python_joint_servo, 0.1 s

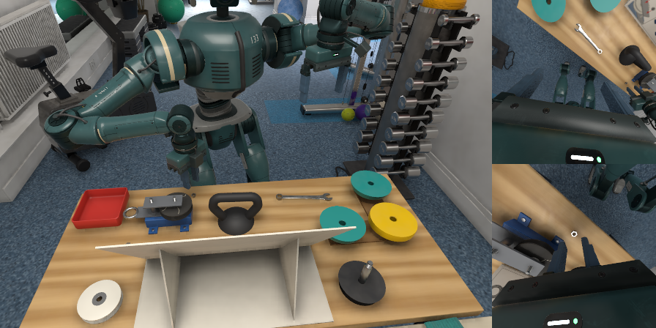R joints 39 68 -50 139 -108 97 -145, 295 -251 65, 1 0 -100, -47 88 0, 29. L joints 110 31 -81 101 -68 106 -106, 404 103 311, 0 0 -100, 0 -100 0, 110. Torso joints 378. Base. Camera 935 -423 655, -68 38 -63, 49 87 0
right.servo_j([0.689, 1.183, -0.870, 2.426, -1.880, 1.695, -2.524])
right.gripper.move(0.029)
left.servo_j([1.927, 0.549, -1.408, 1.762, -1.194, 1.843, -1.850])
left.gripper.move(0.110)
torso.move(0.378)
base.move(0.000, 0.000, 0.000)

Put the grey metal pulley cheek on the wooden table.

right.servo_j([0.757, 1.212, -0.781, 2.423, -1.739, 1.759, -2.294])
right.gripper.move(0.032)
